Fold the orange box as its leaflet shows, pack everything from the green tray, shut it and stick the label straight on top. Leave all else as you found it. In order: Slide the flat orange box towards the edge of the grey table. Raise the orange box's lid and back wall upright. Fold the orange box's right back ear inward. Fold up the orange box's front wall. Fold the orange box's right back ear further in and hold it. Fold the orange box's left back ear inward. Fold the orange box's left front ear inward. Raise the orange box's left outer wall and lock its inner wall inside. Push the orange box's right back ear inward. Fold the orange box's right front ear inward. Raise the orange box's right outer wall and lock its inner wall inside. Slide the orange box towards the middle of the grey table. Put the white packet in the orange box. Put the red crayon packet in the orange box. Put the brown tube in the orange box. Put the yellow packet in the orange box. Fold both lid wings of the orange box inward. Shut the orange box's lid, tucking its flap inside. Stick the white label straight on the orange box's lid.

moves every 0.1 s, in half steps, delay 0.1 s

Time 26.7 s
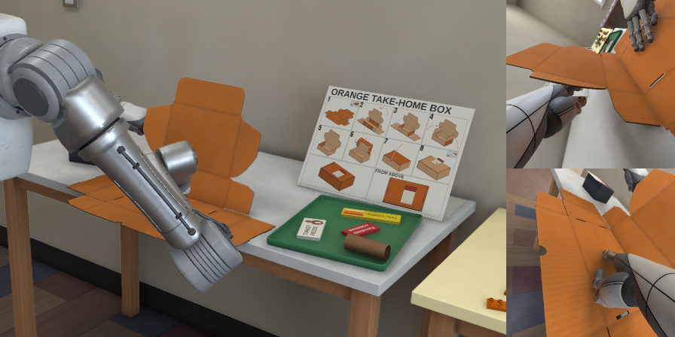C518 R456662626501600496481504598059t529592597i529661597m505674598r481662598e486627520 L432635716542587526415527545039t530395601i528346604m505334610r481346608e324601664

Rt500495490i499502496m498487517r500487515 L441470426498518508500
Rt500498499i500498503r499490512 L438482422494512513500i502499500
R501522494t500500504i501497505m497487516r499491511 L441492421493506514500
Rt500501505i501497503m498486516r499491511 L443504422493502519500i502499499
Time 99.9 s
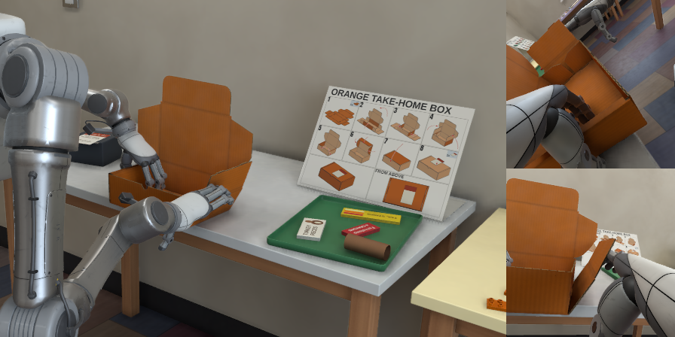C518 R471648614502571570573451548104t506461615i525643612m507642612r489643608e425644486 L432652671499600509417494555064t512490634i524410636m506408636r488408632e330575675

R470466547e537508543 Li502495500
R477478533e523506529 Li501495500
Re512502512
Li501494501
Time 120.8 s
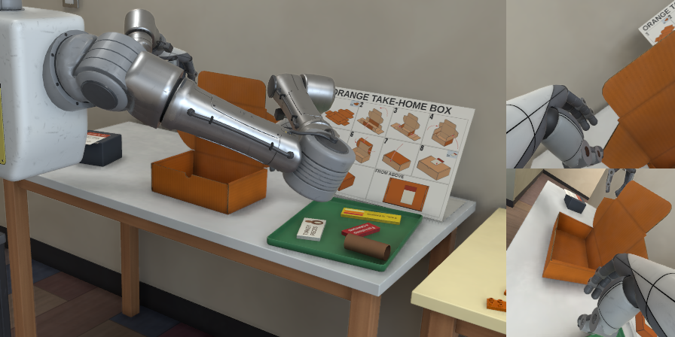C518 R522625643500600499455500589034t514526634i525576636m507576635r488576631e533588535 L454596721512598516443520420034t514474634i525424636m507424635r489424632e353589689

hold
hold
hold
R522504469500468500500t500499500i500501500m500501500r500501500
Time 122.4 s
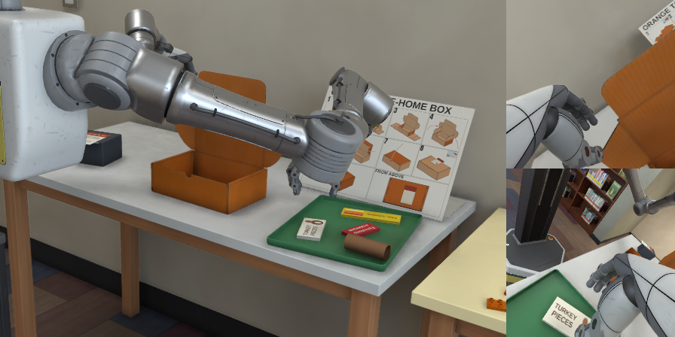C518 R541630619500600500402500521065t512510634i525591636m507592636r488592631e536580537 L454596721511598517443520420034t514474634i525424636m507424635r489424632e356594686

R497568510t500506499i500499499m500498499
R498596513t500500499i500500499m500498500
R498594508t500502500i500499500r500499500
R496572503t500498500
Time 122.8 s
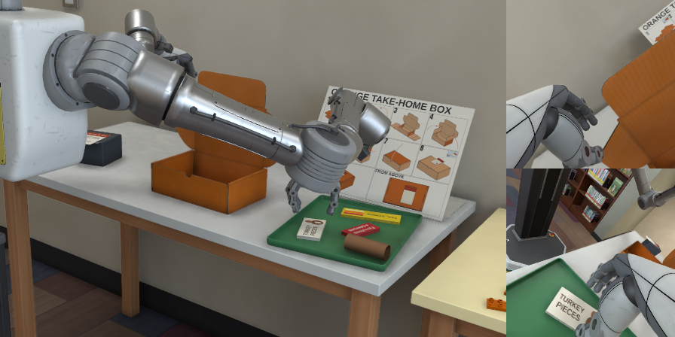C518 R542647621499600499402499521062t512512634i525591635m507590635r488591631e533588541 L455596721511598517443520420034t514474634i525424636m507424635r489424632e356594686

R496546498i500499500 L496498498
R496524498
R496508498
Rm500501500
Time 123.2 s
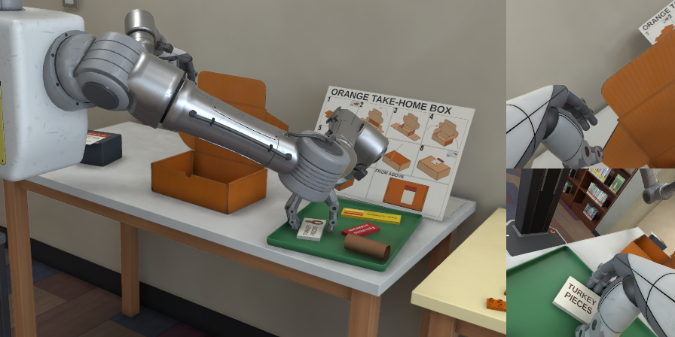C518 R541653621500600500402500521063t512511634i525590635m507589635r488591631e532591542 L454596721511598517443520420034t514474634i525424636m507424635r489424632e356594686

R498502499
hold
Rt501504500i500496500m500497500r500496500
Rt501505500i500495500m500496500r500495500
Rr500495500
Rt501505500i500495500m500495500r500495500
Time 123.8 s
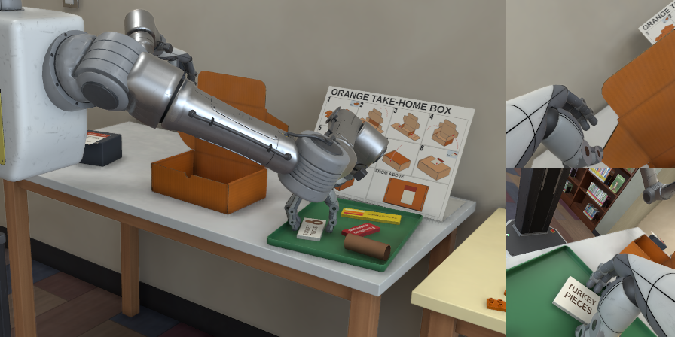C518 R541653621500600500402500521060t512513634i525589635m507588635r488587631e531591542 L454596721511598517443520420034t514474634i525424636m507424635r489424632e356594686

Rt501505500i500495500r500495500
Rm500496500r500495500
Rt501505500i500495500m500496500r500495500
Rm500496500r500495500
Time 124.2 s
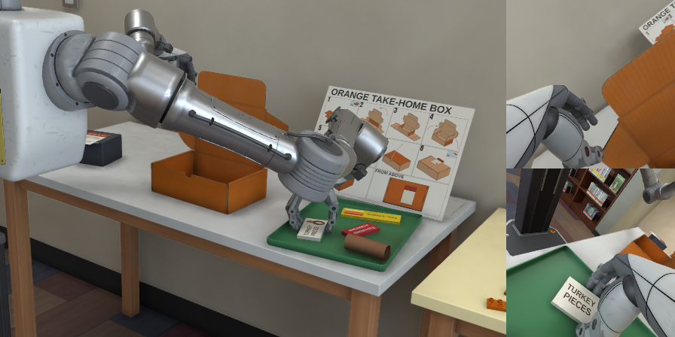C518 R541653622500600500402500521056t513514634i525588635m507584635r488581631e531591542 L454596721511598517443520420034t514474634i525424636m507424635r489424632e356594686

Rt500501500m500496500r500500499
Ri500495500m499500500r500501500
Rt500501500i500495500
Rm500501500
hold
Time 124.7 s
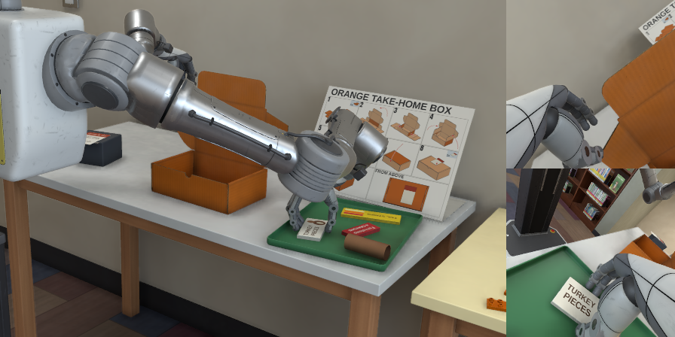C518 R541653622500600500402500521055t513514634i525587636m507582635r488581632e531591542 L454596721511598517443520420034t514474634i525424636m507424635r489424632e356594686

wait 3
Rt500504500i500498500r500499500
Rt501509500i499496500m500498500
Rt501513499i499493500m500497500r500498499
Rt501513498i499493499
R498498499t501512498i500492499m500495499
R498486499t500511499m500493499
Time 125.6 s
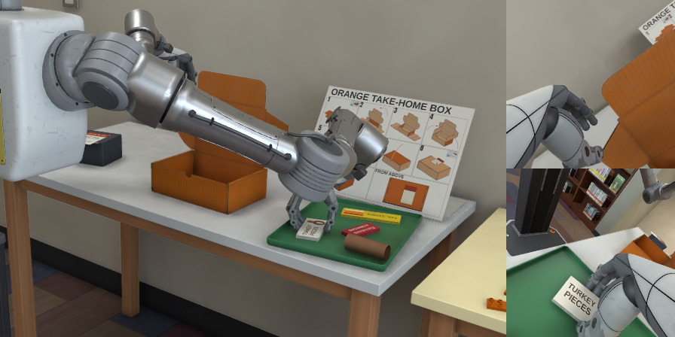C518 R541653622500600500402500521050t513517634i525585636m507583635r488580631e531591542 L454596721511598517443520420034t514474634i525424636m507424635r489424632e356594686

R498464499t500511499
R496436498t500511499
R497438496t500512499
R498464499t500512499
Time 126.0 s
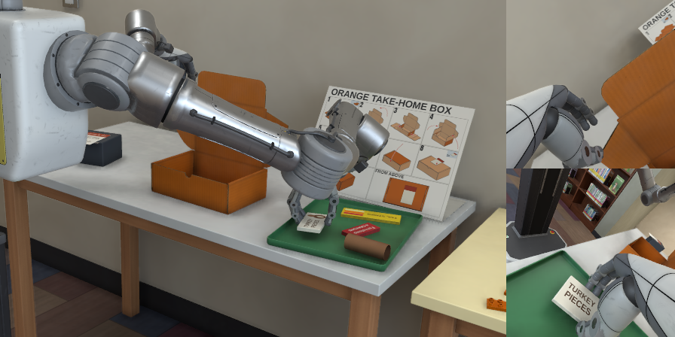C518 R541646622500600500402500521050t513517634i525583635m507582636r488579631e533589541 L455596721511598517443520420034t514474634i525424636m507424635r489424632e356594686

Rt500512498
Rt500512498
Rt500512498
Rt500512498
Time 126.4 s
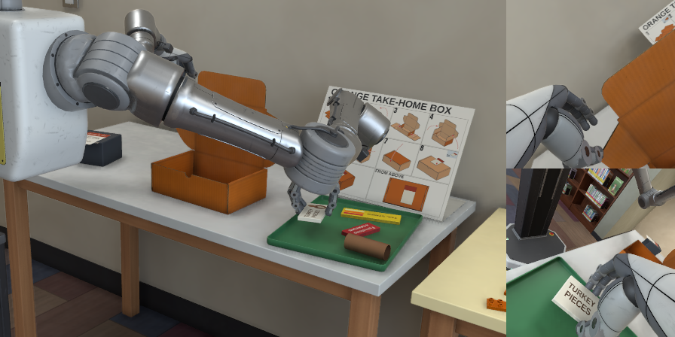C518 R542642622500600500402500521050t513517634i525583635m507582636r488579631e534587541 L454596721511598517443520420034t514474634i525424636m507424635r489424632e356594686

R496496498t500512498
R495496497t500512498
R495496497t500512499
Rt500512499
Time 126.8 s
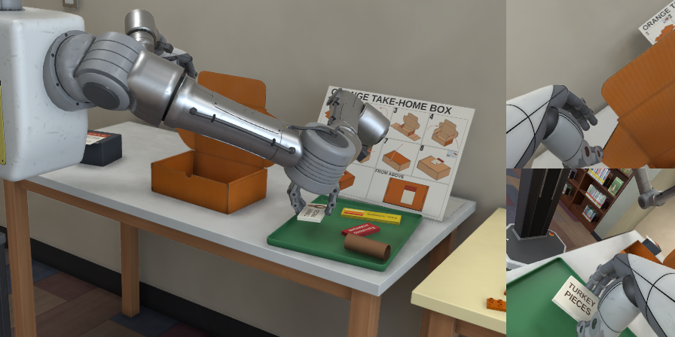C518 R541642621500600500402500521050t513517634i525583635m507582636r488579631e534587540 L454596721511598517443520420034t514474634i525424636m507424635r489424632e356594686

Rt499512499
Rt499512498
R497494501t499512498 L499498497
R495470502500502500500t499512498m500494498 L519496485
R490442506501506498500t499512499 L539496470
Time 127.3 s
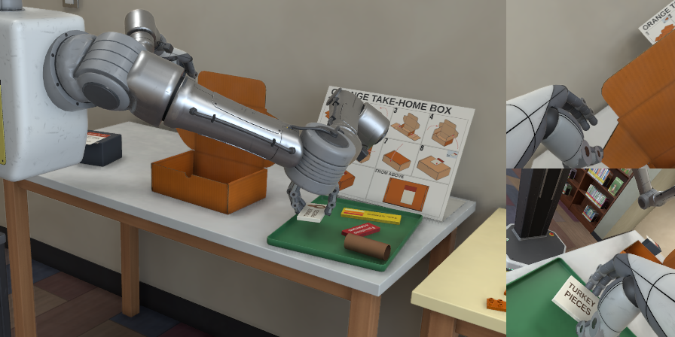C518 R541641621500600500402500521050t513517634i525583635m507582636r488579631e534586540 L455596721511598517443520420034t514474634i525424636m507424635r489424632e358594686

R478438518504514497500t499512499 L546496465
R460452536505526494500t499512498 L544496466
R439466555507540490500t499512498r500500501 L541498467501498498500
R422472571511548487500t499512498 L540500469
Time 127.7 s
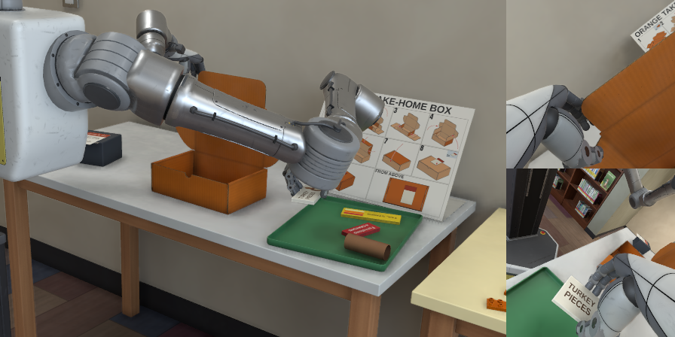C518 R537631626502600501405502531050t513517634i525583635m507582635r488579631e535584538 L464595715511598517443520420034t514474634i525424636m507424635r489424632e365594685

R405480583512550488500t499512498r500499500 L540498469
R395486586514546489500t499512498r500498500 L540498469
R388494587512540490500t499512499i499496500 L525498481
R386500586511534492500t499512499 L508498493
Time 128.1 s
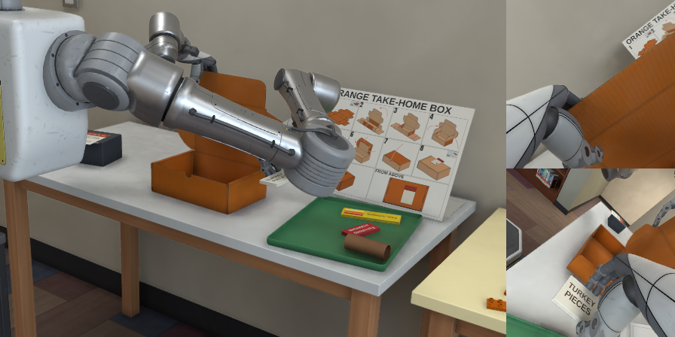C518 R517627644514599506424506564050t513517634i525583635m507582635r488579631e532590543 L474595708511598517444520420034t514474634i525424636m507424635r489424632e376594682

R384504585510532494500t499512498
R386506582508528493500t499512498r500498500
R404510568507522495500t499512498 L496498498
R426512555504512497500t499512498
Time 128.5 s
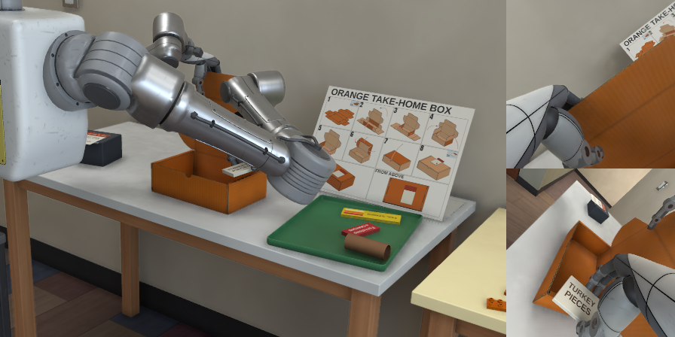C518 R495628661520598507440506580050t513517634i525583636m507582635r488578632e523600559 L474595708511598517444520420034t514474634i525424636m507424635r489424632e376594682

R455526536497496505500t498512498
R480540522491480513500t498512498m499493498
R499558511487466522500t498512498
R508572506484456528500t498512498
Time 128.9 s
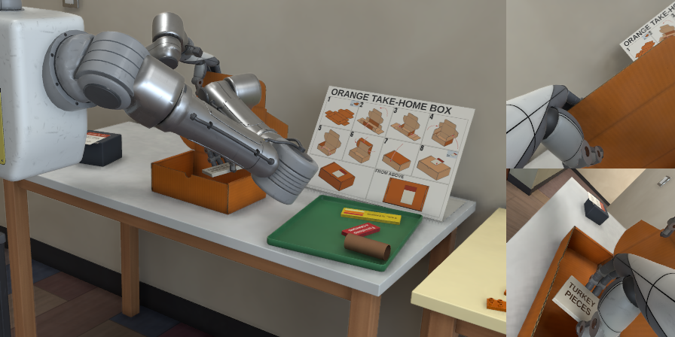C518 R487633667516599505437506578050t513517634i525583636m507582635r488578632e520601565 L474595707512598517444521420034t514474634i525424636m507424635r489424632e376594682

R508572502487466522500t498512498i500495499
R502564501t498512498
R498550499t498512498i500496499
R497534496t498512499
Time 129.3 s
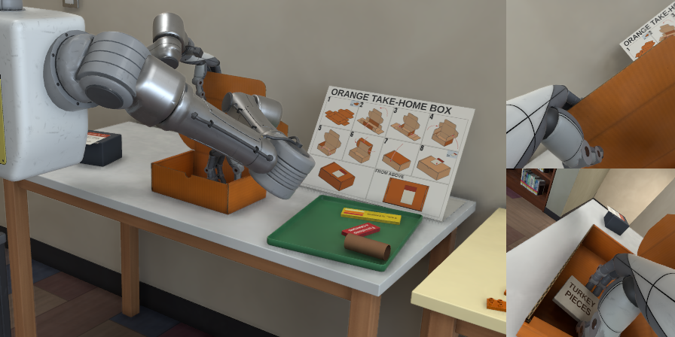C518 R488648668501600498421502562050t513517634i525583635m506582635r488578632e518601569 L474596708512598517444520420034t514474634i525424636m507424635r489424632e376594682

R499516497t498512499i500496500
Rt498512499
R498500499500500500500t498513499
Rt498513498
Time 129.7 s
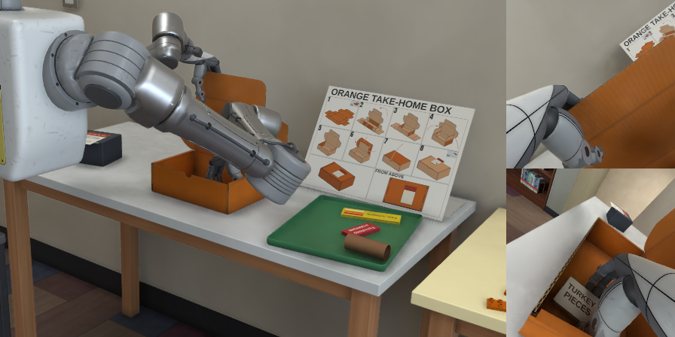C518 R488653668501600498421502562050t513516634i525583635m506581635r488578632e517603569 L474595707512598517444521420034t514474634i525424636m507424635r489424632e376594682

Rt497513498
Rt497513498m500494499
Rt497513498 L497496496
Rt497513498
Rt497513498
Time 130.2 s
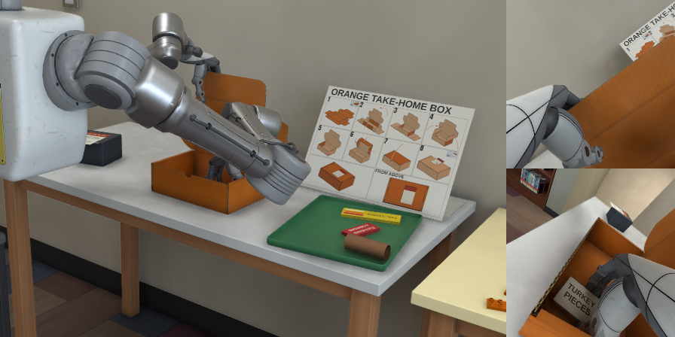C518 R487653668501600499421502562050t513516634i525583635m506581635r488578632e517603569 L474595707512598517444521420034t514474634i525424636m507424635r489424632e376594682

Rt497513498
Rt497513498
Rt497513498
Rt498507499i500498500m500497499r500499500 Lt500497500i499504500m500503500r500504500
Rt500501500i500499500m500499500r500499500 Lt501495500i499505500m500504500r500505500
Rt500499500i500501500m500501500r500501500 Lm500504500
Lm499500500
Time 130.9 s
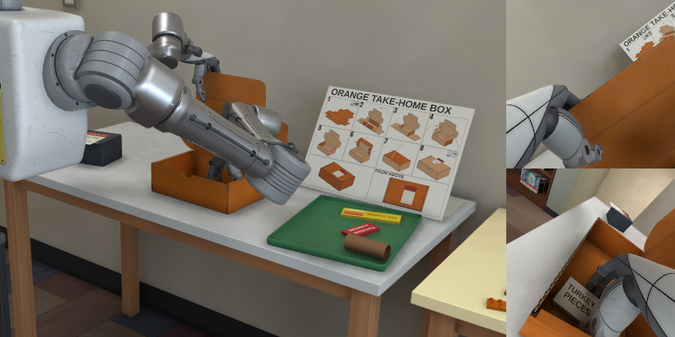C518 R487653668501600499421502562051t513515634i525583636m506582636r488578631e517603569 L474595707512598517444521420027t515471634i524428636m507427635r489428632e376594682

Ri500502500m500501500r500502500 Lt501489497i500507498m499503499
Rt500499500m500502500r500502500 Lt500500501i500501500m500502500
Rt499496500i500505500m500505500r500505500 Lt500497499i500503499
Rt499495500i500507500m500509500r500509500 Lt499505502i500497501m500499501
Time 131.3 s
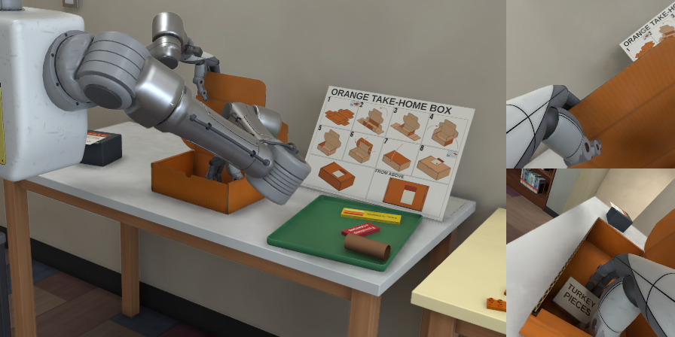C518 R487653668501600498421502562054t513514634i525585636m506583635r488581631e517603569 L474595707512598517444521420019t516466634i524432635m506430635r489428632e376594682

Ri500507500m500509500r500509500 Lm500500501
Ri500505500m500507500 Lt499503501
hold
Rt500500499i500501500
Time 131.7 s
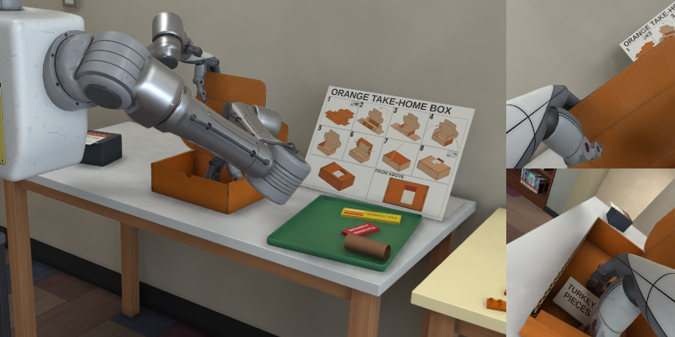C518 R487653668501600498421502562066t512510634i525592636m506592635r488590631e517603569 L474595707512598517444521420023t515469635i524430635m506429636r489428632e376594682

R498502499t500504500i500498500m500499500 L498498499509502496500
R498506499t501514499i499493500m500496500 L498496499529506483500
R499508497t501523497i499487499m500493499 L497498496544510475500
R499510497t499497500i500498500m500498500 L496500494554516473500
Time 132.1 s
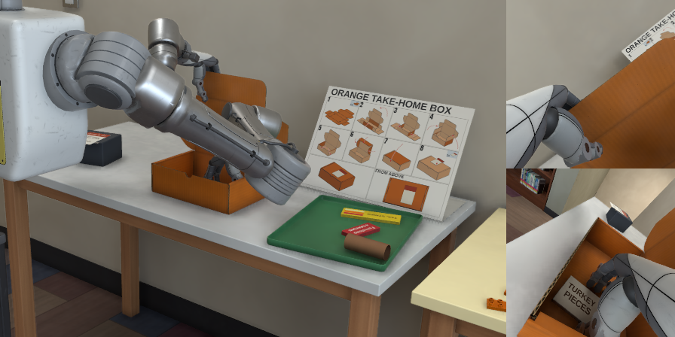C518 R487653668501600499421501562055t513519634i525590635m506590635r488590631e517603569 L474594708519594529444535425023t515469635i524430636m506430636r489428632e373596681

R502512496t498489501 L498504490559522476500
Rt498488500m501502501 L495506487564526478500e422536490
Rt499496500i500501500 L495510484569528483500e425532489
L495514482573526487500e436532486
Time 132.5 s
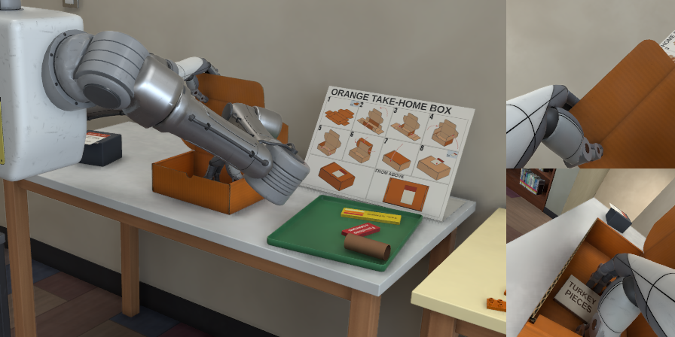C518 R487653668500600499421500562063t512510634i525589635m506589635r488590631e517604569 L474593706542565563443573462027t515472635i524428636m506430636r489428632e356606679

Rt500501500 L497520483576522491500t501496499e446530482
Rt500501500i500501501 L498522486579518494500i501502500e458520486
Rm500502502 L500524487576514495500t501495499e470506496
Rt500501500 L500526487572512498500i501502499e481486511
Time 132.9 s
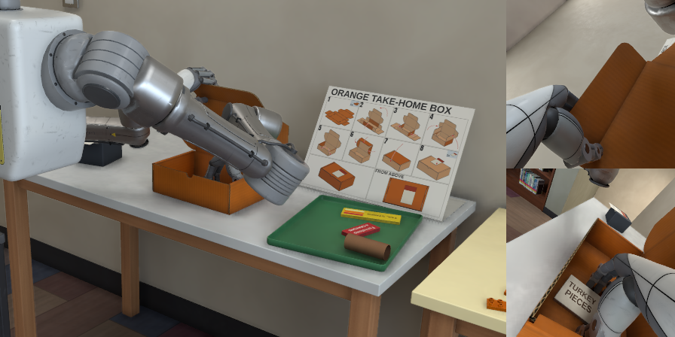C518 R487653668500600500422500562062t512511634i525589635m506589635r488590631e517604569 L474594704552529580445583506025t515471634i525429636m506430636r489429632e348610676

L502518492543510499500e489484513
Rm501503501 L503500504490502502500e502506496
L504486511451496505500
R500508496i500502500 L504482511437492505500e519512489
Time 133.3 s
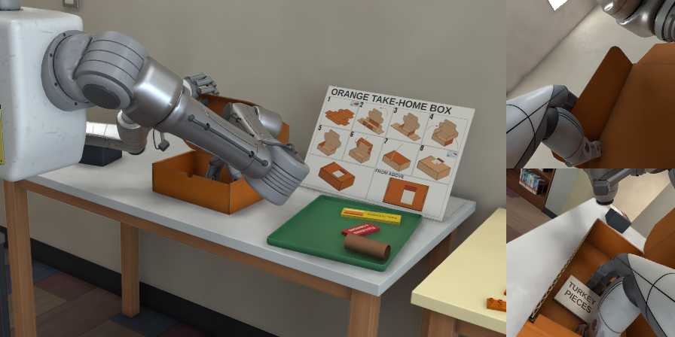C518 R487653669500600500421500562061t512512634i525589636m507589635r488590631e517604569 L474596703555519581446582518021t516467634i525430635m506430636r489429632e345609677

R499494497m500503501 L503482513437490505500t500501500e528494503
R499468497i500501500 L500484513434484507500t500502500e541484512
R499454497 L500488509445484508500e541482512
R498464499i500499500m500499499 L498492499469490505500i499500501
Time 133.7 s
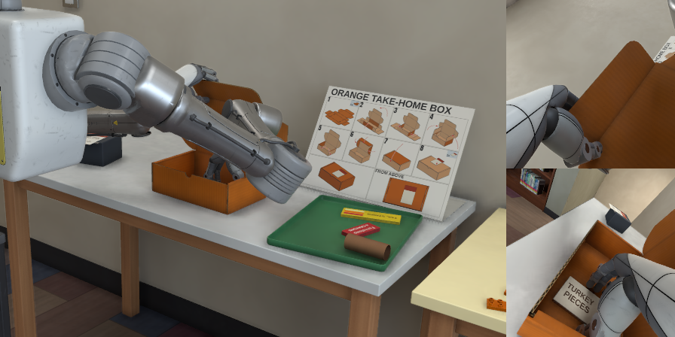C518 R488648668501600499421502562063t512512634i525591636m507592636r488590631e518602569 L475594706547559566443577472023t515469634i525430635m506430636r489429632e353608677

Rm500498499 L497494496490496502500
hold
hold
R499498497
